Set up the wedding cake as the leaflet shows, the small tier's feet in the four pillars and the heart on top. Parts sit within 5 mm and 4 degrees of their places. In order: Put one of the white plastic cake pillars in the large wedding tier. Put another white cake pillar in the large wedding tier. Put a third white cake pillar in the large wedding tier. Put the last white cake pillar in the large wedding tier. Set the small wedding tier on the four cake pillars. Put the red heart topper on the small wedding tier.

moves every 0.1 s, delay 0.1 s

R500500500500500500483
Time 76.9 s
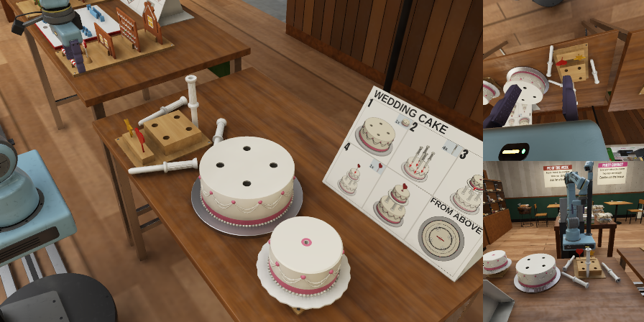C540 R394619492500600499443501582072e341552431

R504501503499504502500
R511504507497509505500
R520507514496512508500
R528510520495515509500
R535512525495516510500
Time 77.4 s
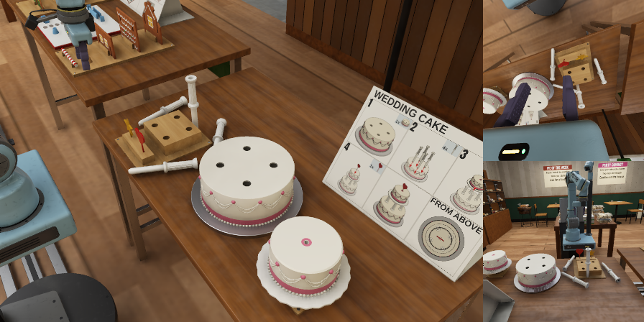C540 R400621496491600496455500589055e347552438

R538514528496516510500
R540515529497516510500
R541515530498515510500
R542515531499515510500
R541516531500515510500
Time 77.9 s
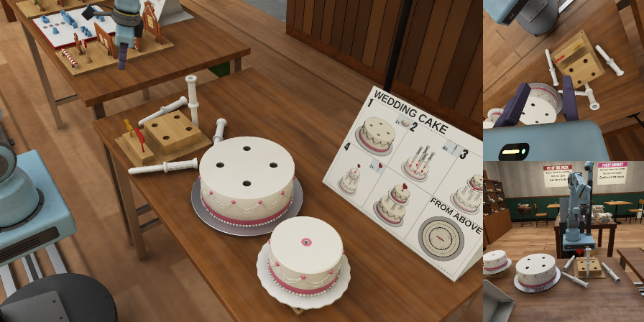C540 R422629512471595494483501599055e373557462

R541516530500516510500
R541516531500515510500
R541516531501515510500
R541517531502516510500
R539518530503516510500
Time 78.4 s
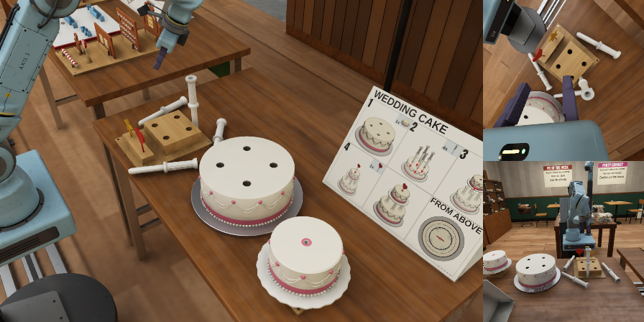C540 R444638529453588505512501599055e399573479

R538518530503516510500
R531517525503514509500
R523515519504513508500
R514510512503510505500
R507506506502506503500
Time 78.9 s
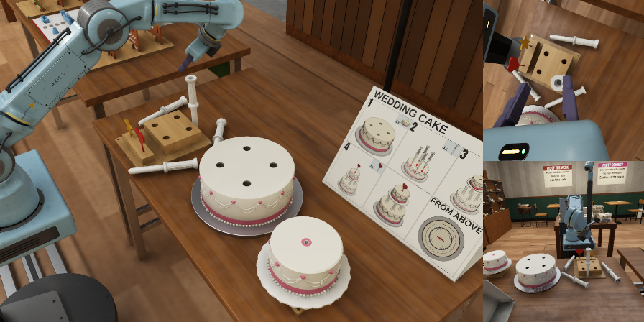C540 R461648541442578523538501592055e419596487

R502503503502503502500
R501501501
R500500500500501500500
hold
hold
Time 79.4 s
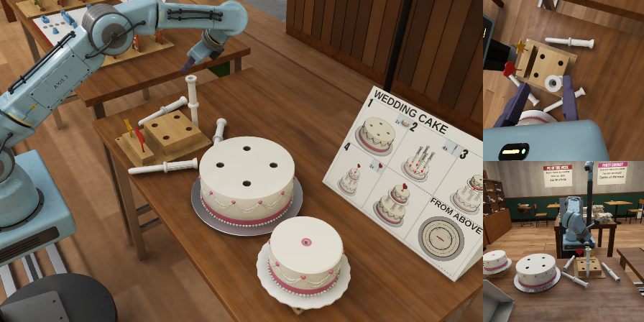C540 R462649542442577527542500591055e421599487

R498515500501500500500
R496531500
R496539500
R497539498
R497536496
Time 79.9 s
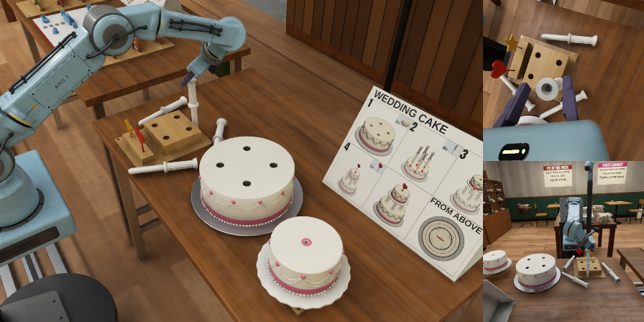C540 R460662542441576528542500591055e421600488

R498530495
R497516493
R497505492
R497499495
R499500498
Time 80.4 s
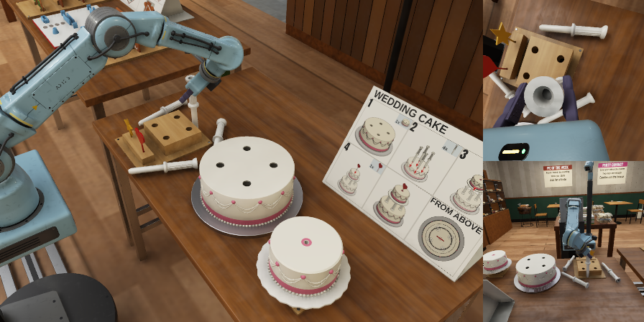C540 R459672539442576528542500591055e422601489

hold
hold
R500500500500500500460
R500500500500500500460
R500500500500500500460
R500500500500500500460
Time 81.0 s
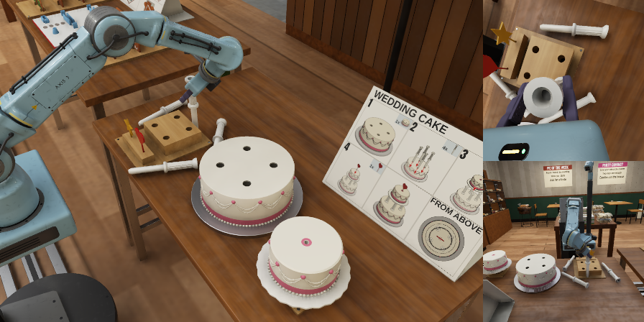C540 R458672539442576528542500591046e422601488

R500500500500500500466
hold
hold
hold
hold
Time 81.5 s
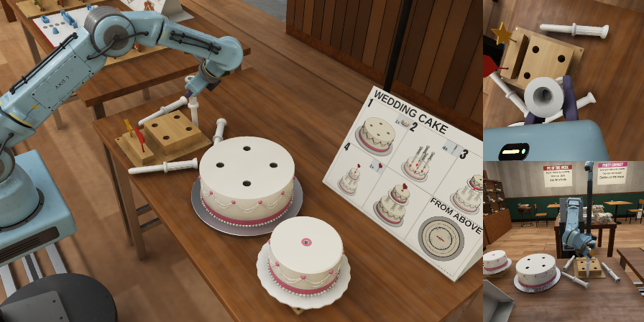C540 R458672539442576527542500591021e422601488

hold
R500485500
R501471499
R504462494500504500500
R509461487501510500500
R516465475501514500500
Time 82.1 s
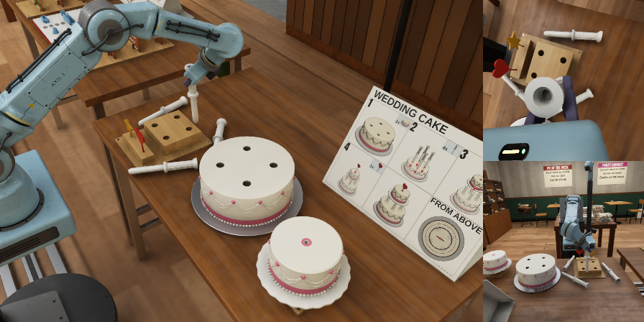C540 R460660537443576530546500589021e420596486

R522473465500516500500
R526479460500517500500
R526480458500517500500
R527482457500516500500
R528485457500516500500
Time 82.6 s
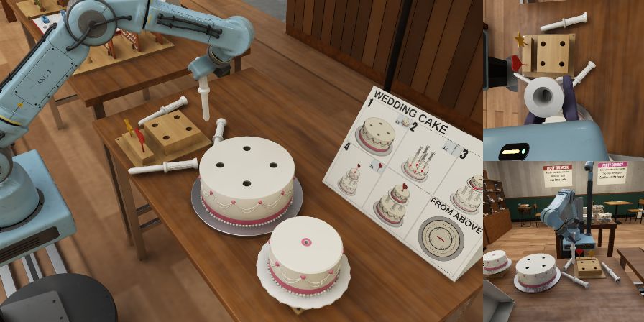C540 R472646518455577546571499571021e419587473

R528486457500516500500
R528486457500517500500
R528489456500517500500
R527491458500517500500
R523496464500515500500
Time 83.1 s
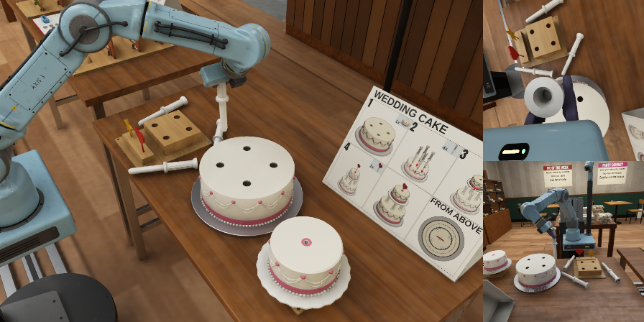C540 R488639494471577558589499545021e421584461

R518499473500513500500
R511502484500510500500e501501499
R506504490499507500500e499500502
R503504497499504500500
R502502499500502500500
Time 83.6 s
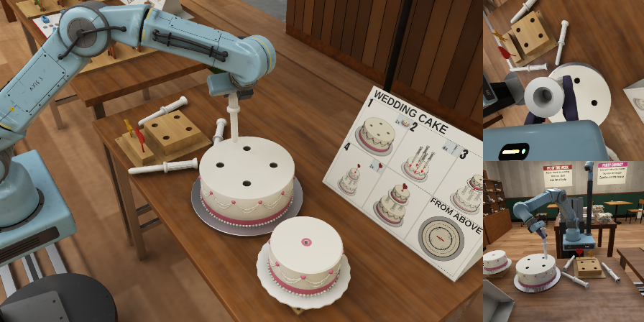C540 R495639483483577562596500527021e423585456

R500501500
hold
hold
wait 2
R510501502
R520502505
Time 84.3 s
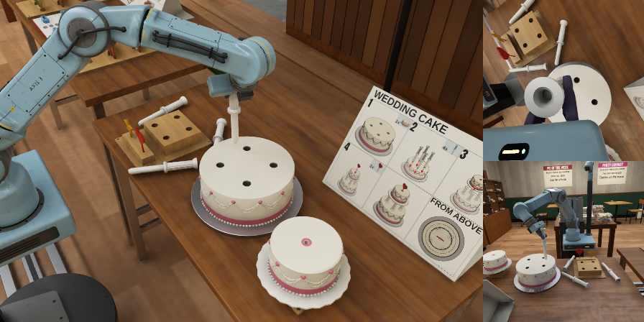C540 R495640483483577562596500526021e423585456

R520506505
R513507503
R507509502
R503515501
R501521500
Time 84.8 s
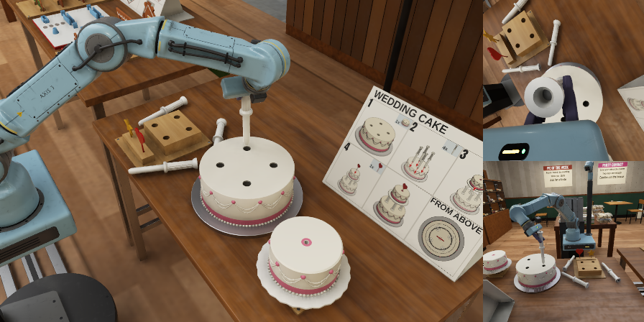C540 R503643485483577562596500526021e430593456

R500528500
R500538500
R500544500
R500546500499501500500
R500539500
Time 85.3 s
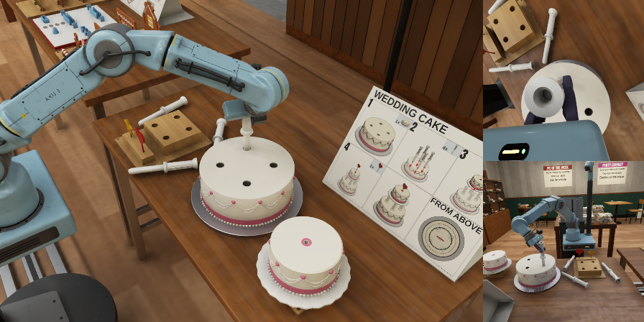C540 R503661485483577562596500526021e433598458

R500523499
hold
R500500499
hold
R500500500500500500525
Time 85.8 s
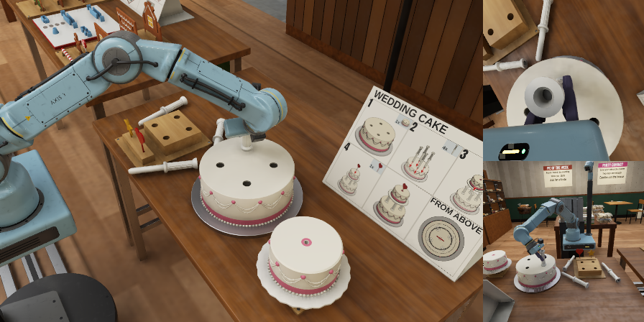C540 R503671485484577562597500526021e435602459

hold
hold
hold
hold
hold
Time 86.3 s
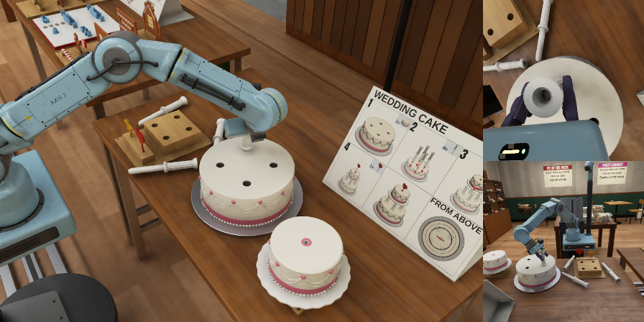C540 R503671485484577562597500526046e435602459

R506500502
R510497503
R508483502
R502465501
R500453500500501499500
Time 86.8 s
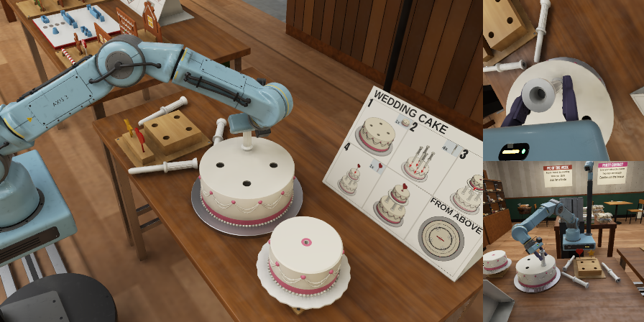C540 R506666486484577562597500526046e436603458

R499455503498501499500
R496472516493504498500
R493496531488506498500
R491513540486507498500
R490519542486507498500
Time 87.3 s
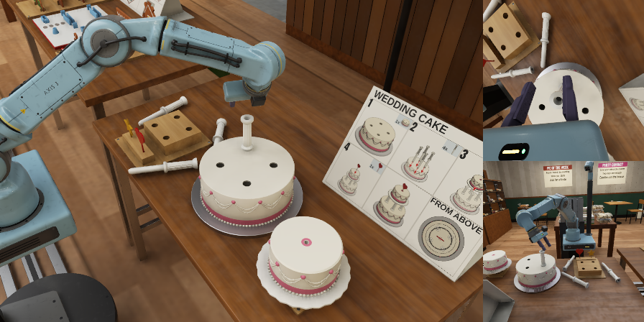C540 R504653495490585552598500519046e429595464

R489522543487507498500
R490525543488506498500e485509544
R490526542488506499500
R490525541489506499500
R490527541488506499500
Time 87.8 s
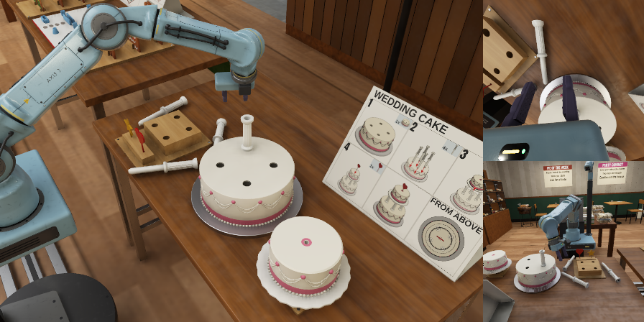C540 R498666518498595532600500507046e421598487

R490528541488506499500
R490529541488506500500
R490528537489506500500
R492527531490505500500
R494523524491504500500
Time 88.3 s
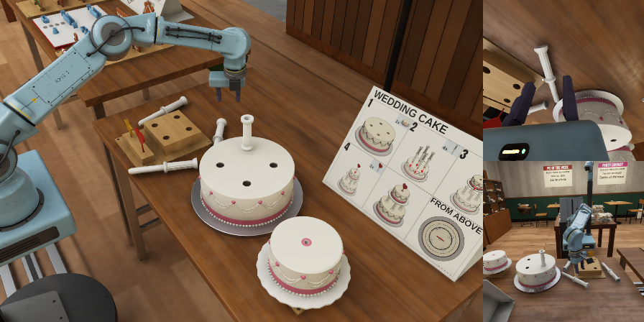C540 R492681539501599510600500496046e416613505

R496518515493503501500
R497512508495502501500
R500506502497502500500
R500502501
R500501500
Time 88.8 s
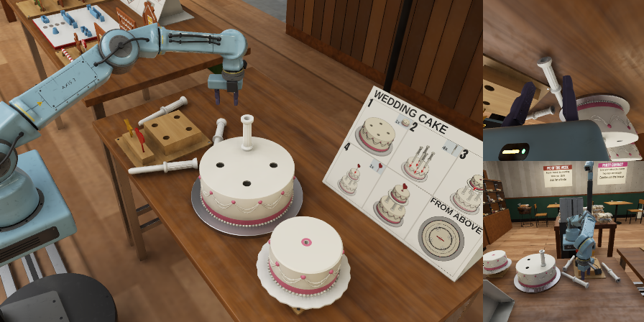C540 R491688545501600500600499491046e417624511

hold
hold
R496506495495500501488
R492514489490500501500
R490519487488501502500
R489519485486501502500
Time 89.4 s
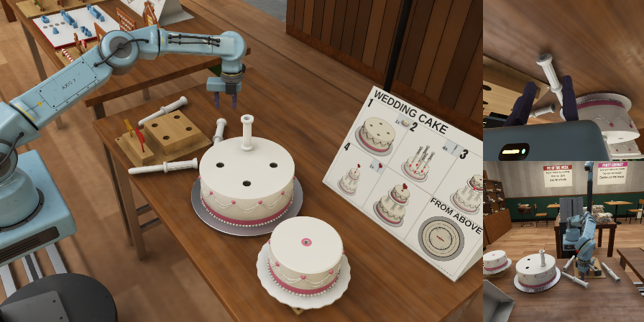C540 R489692542499600490600500491034e416627513

R488523485485501502500
R488526486487501501500
R491527491492500501500
R495524496496500501500
R496518499
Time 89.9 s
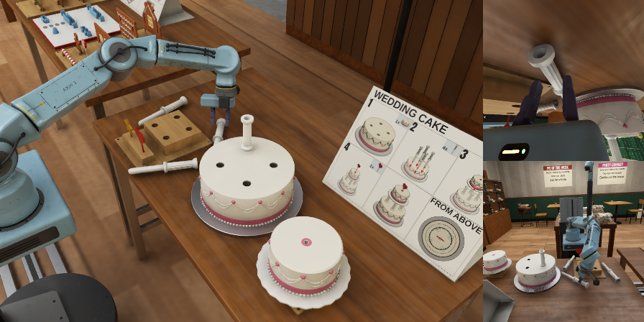C540 R484704535497596471599500490034e413634518

R496511500
R497505501
hold
hold
hold
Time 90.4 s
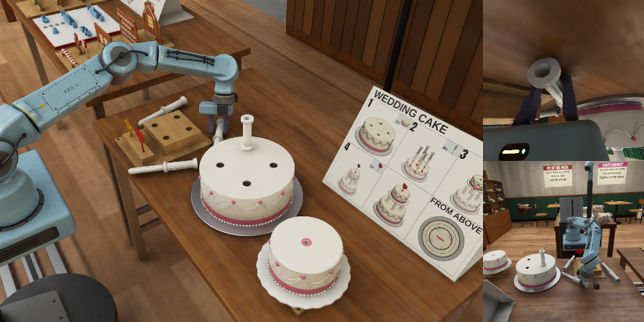C540 R482709535496595469599500490034e412637519

R500500500500500500466
hold
hold
hold
hold
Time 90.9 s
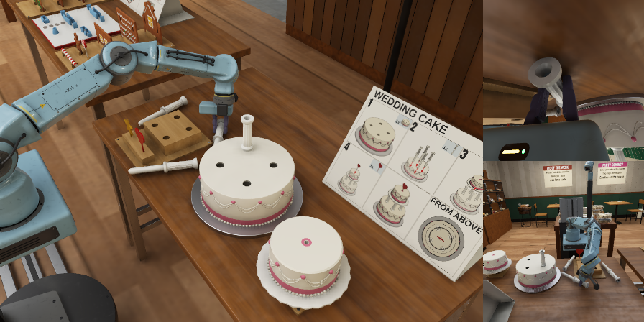C540 R482709535496595469599500490021e412637519

hold
hold
hold
R500482500
R500464499502500500500
R501451498505501500500
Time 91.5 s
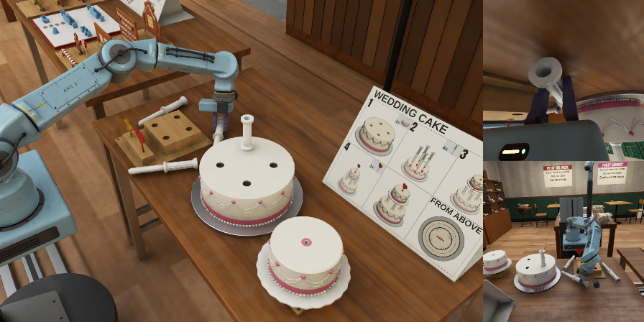C540 R482704535497595470599500490021e412635519

R502450495507502500500
R503448492510502499500
R504447489511503498500e494459486
R507449486512503498500e495462482
R508451483513503498500
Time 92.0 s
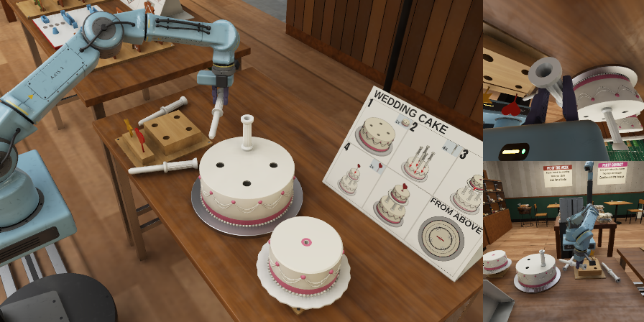C540 R484674531498599489599500486021e409610511

R509451479514503498500
R510452477515503498500
R512454475516503497500
R512456473516503497500
R513459472516504496500
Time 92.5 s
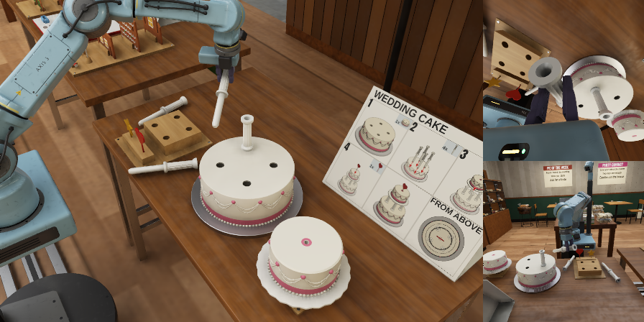C540 R490651519502599515598501481021e408594498

R514460470517504496500
R514463469518504496500
R515465468518504495500
R515468468518504495500
R515472468518504495500
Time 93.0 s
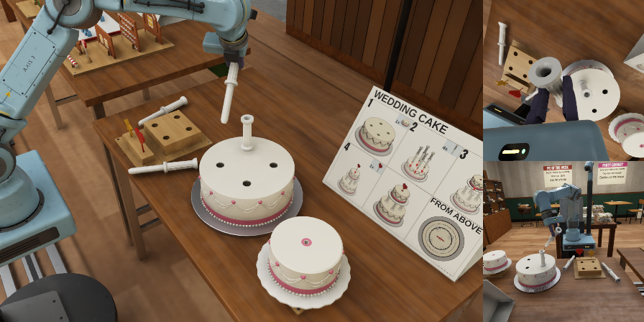C540 R498628501513587548596501473021e410580476

R515477468517504494500
R515480468517504494500
R514485469517503494500
R515490469517504493500
R514496471517504493500e508501480
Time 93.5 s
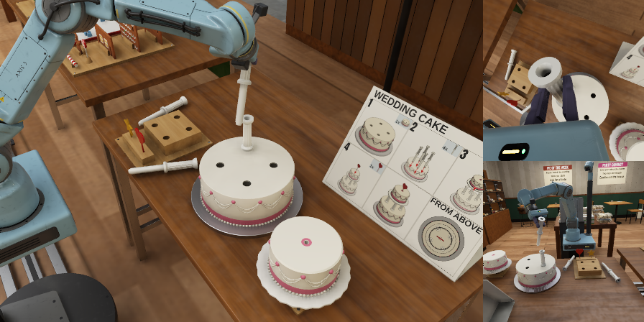C540 R506619485524567570594500467021e412577463

R513503472517504493500
R513514473517504493500
R511523476516504493500
R508530483513503494500
R505532490510502496500
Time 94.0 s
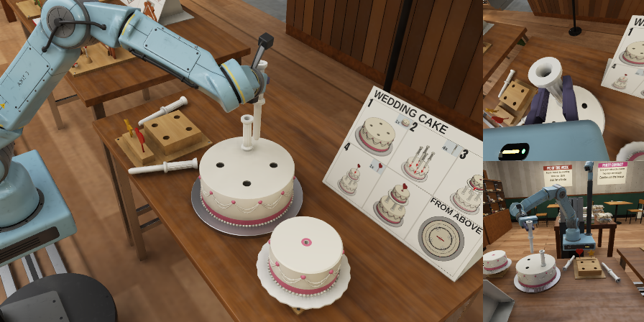C540 R512625471537539584592500460021e418579453

R502527496507501497500
R501520498504501498500
R500511499
R500505499
hold
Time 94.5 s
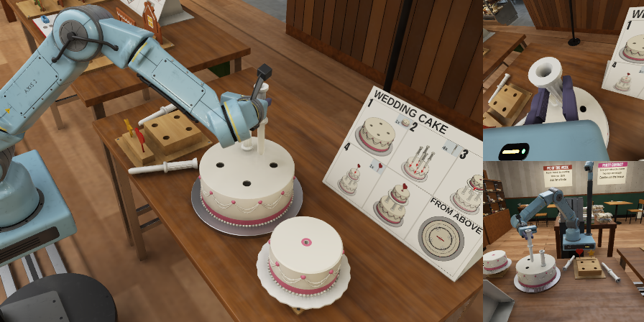C540 R513636469540530587591500458021e423584449

R500500500
hold
R500500501501500500500
hold
hold
hold
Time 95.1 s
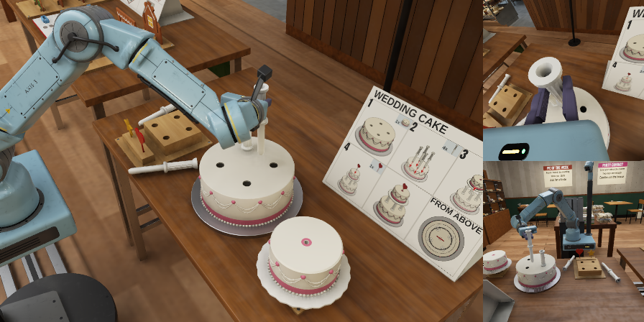C540 R513637469540529587591500458021e423584449

R512501496
R522503492499500500500
R522507492
R514508495
R507511498
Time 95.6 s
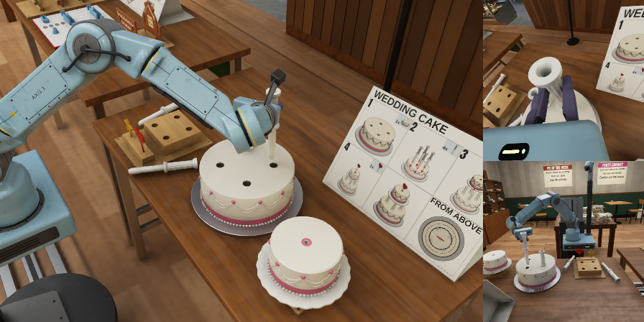C540 R521639467540530587591500458021e428590447

R503515499
R501521500
R500528500
R500538500
R500545500e514522502
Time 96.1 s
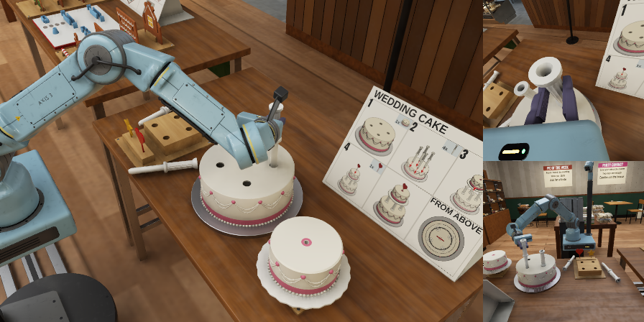C540 R522650467540530587591500458021e433595447

R500546500
R500540501
R500524500
hold
hold
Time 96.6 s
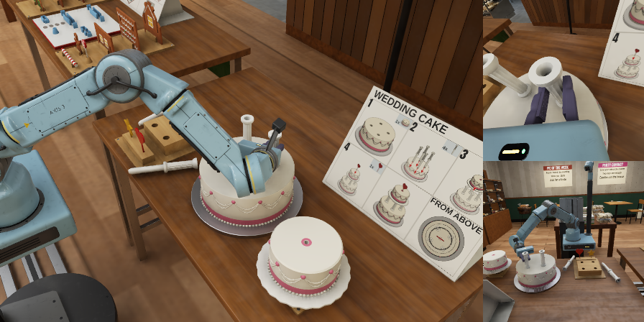C540 R522668466540529587591500458021e439606446

hold
R500503501499500501525
hold
hold
hold
R500499500
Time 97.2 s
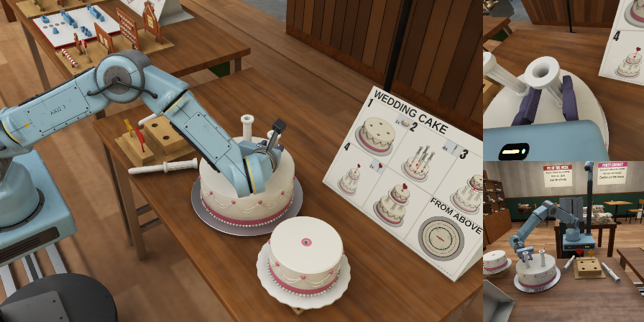C540 R522669466540530587591500458041e439606446

hold
hold
hold
R505500497500500500504
R510498495
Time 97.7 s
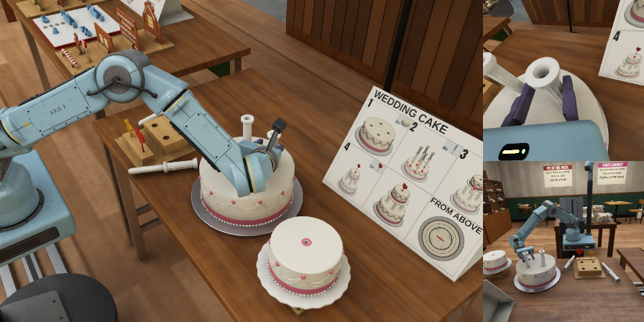C540 R522669466540530587591500458046e439606447

R508483496
R502465499
R499453500499500500500
R499451501498501501500
R493455503493503503500
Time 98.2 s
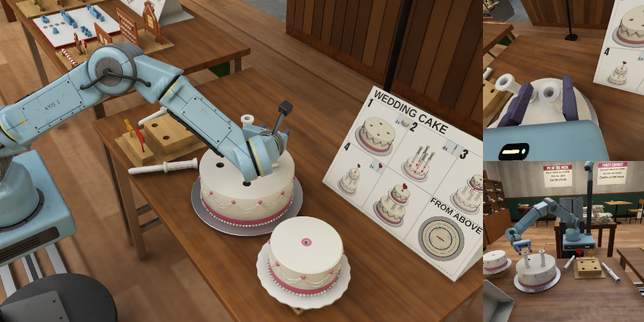C540 R525654465540531586591500458050e437601446

R486465506488504506500
R481479510486505508500
R478490512485505508500e473475530
R473498514485505509500
R471503515485505509500
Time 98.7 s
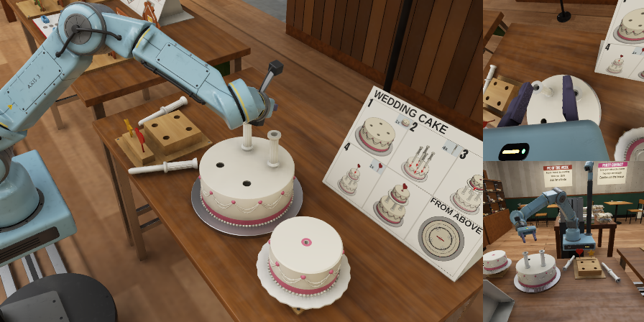C540 R516640470541555573587500451050e423585456

R470508514485506510500
R470512515485506510500
R470515516485505510500
R469518516486505511500
R469521515486505511500
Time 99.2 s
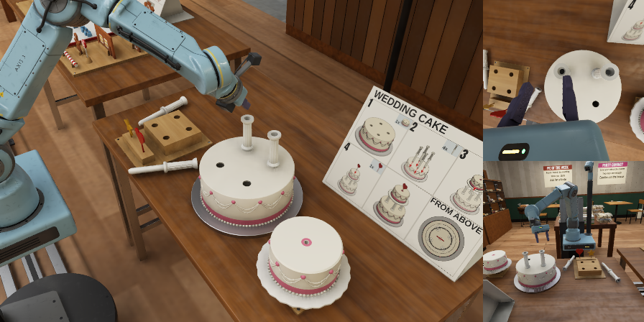C540 R499646478536579550582500442050e408577472

R469524515486505511500
R469526515487505511500
R469529515487505512500
R470534515487505512500e490516537
R472537514487505512500
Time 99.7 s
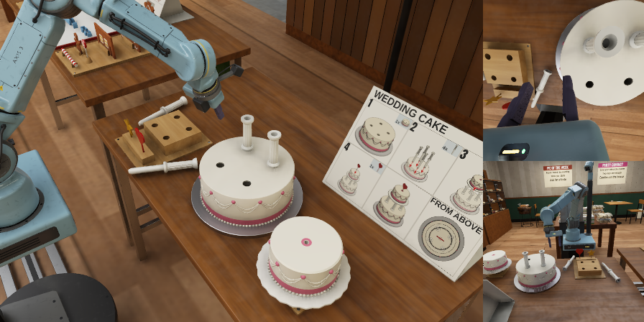C540 R482660486521595525576500434050e398578487

R474542512487505512500
R478543510489505511500
R484541507491504509500
R490536504493503507500
R495525502496502505500
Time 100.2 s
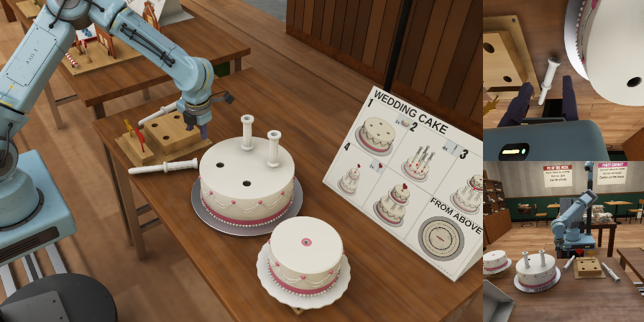C540 R470682491504600503569499428050e398591505

R498516501498501503500
R499508500
hold
R500501500
hold
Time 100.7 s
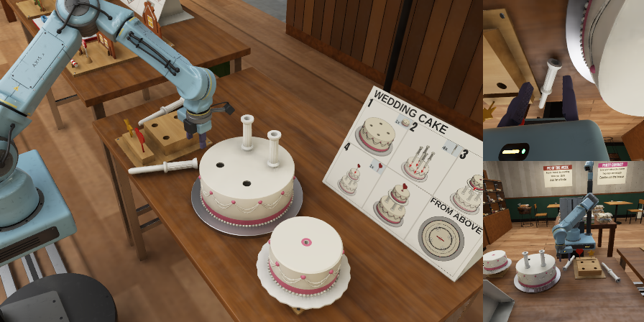C540 R469688491500600500568500427050e400597509

hold
R491511497497499503500
R483523493495499505500
R480531492495499505500
R481532492495499505500
R487530496496500504500
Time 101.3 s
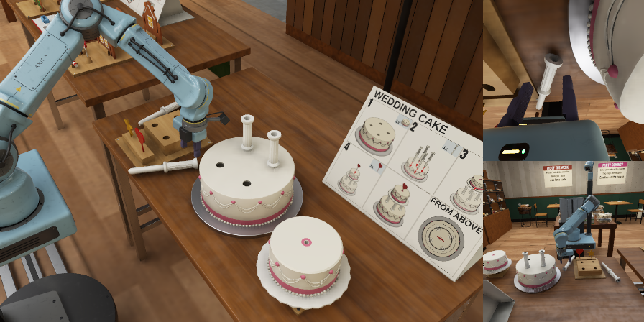C540 R464697489495600495569500428050e401601511

R493526500
R497518502
R497511502
R498505502
hold
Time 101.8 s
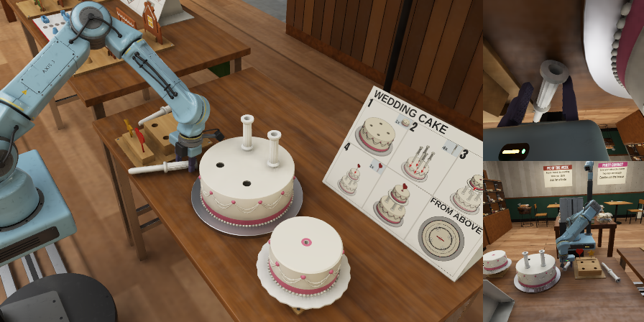C540 R459709488491599491569500428050e402609515

hold
R500500500
R500500500500500500460
R500500500500500500460
R500500500500500500460
R500500500500500500460
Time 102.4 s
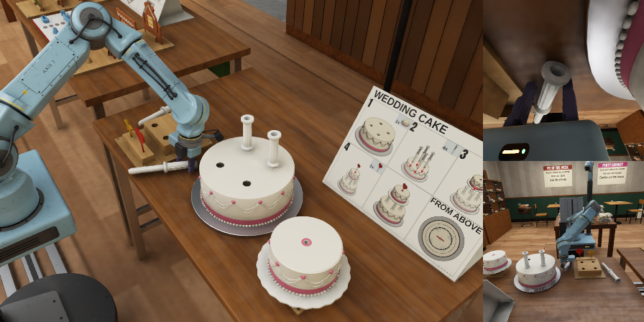C540 R459709489491599491569500428038e402609515

R500500500500500500467
hold
hold
hold
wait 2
R500483500501500499500
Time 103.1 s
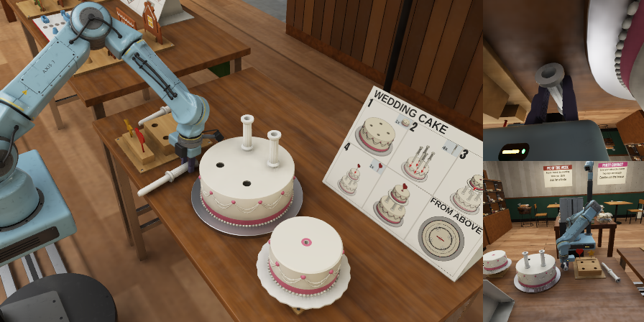C540 R459709489491599491569500428021e402609515

R501466499502500498500
R505460496506500493500
R510462494511500489500
R513461489513500487500
R515460487513500487500
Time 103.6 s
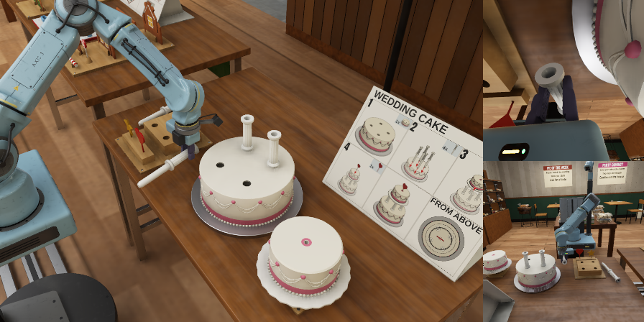C540 R462693487501600501569500428021e398595508

R516461486512500487500
R517459485513500486500e493468465
R518460484513500486500
R518461484513499487500
R519461483513499486500
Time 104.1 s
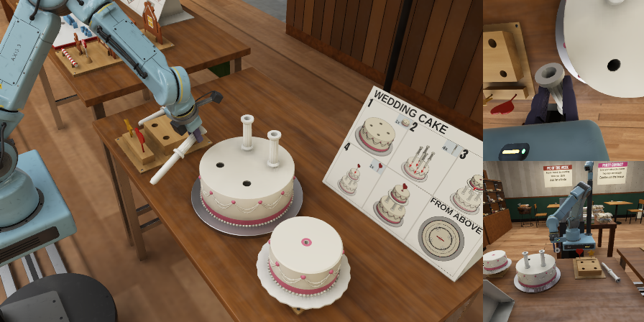C540 R471672480526593525570500428021e394576489

R519461482513500486500
R518463484513500487500
R519463483513500486500
R519465482513500486500
R518467483513500487500
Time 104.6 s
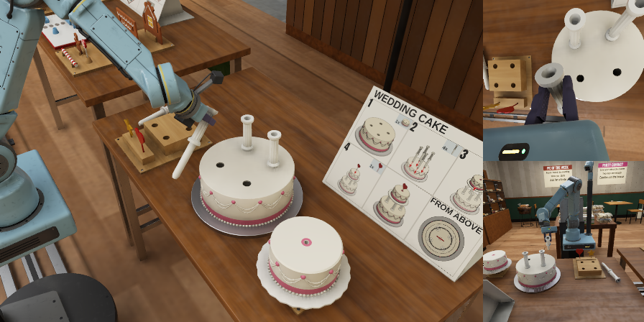C540 R481651471547575546570500429021e393566471

R518469483513500487500
R517471483513499486500
R517475483513500486500
R516477483513500486500
R515483485513500487500
